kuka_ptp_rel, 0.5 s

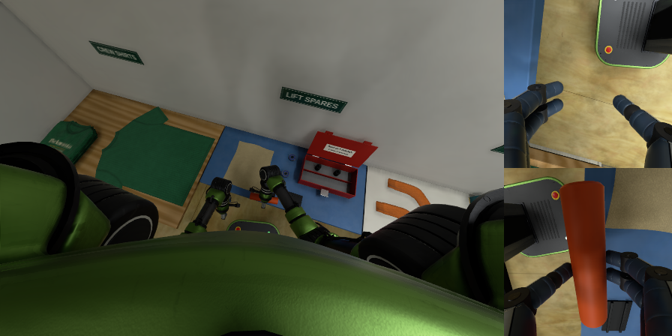R joints -31 -5 84 23 -111 38, 305 -43 72, 2 0 -100, 100 -9 2, 33, tips 0 -24 144, 12 26 146, -12 26 146. L joints -15 -22 97 9 -110 14, 237 164 61, 7 0 -100, -100 3 -7, 59, tips 0 39 146, 12 -37 146, -12 -37 146. Torso joints 833. Base. Camera 89 6 1014, 39 4 -92, 10 -100 0

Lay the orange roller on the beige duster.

R: PTP_REL {A1 -8.66, A2 4.65, A3 -5.49, A4 3.18, A5 3.07, A6 5.61}
R: GRIP(18.6)
L: PTP_REL {A1 -2.83, A2 -2.19, A3 0.45, A4 1.31, A5 2.00, A6 2.37}
L: GRIP(58.9)
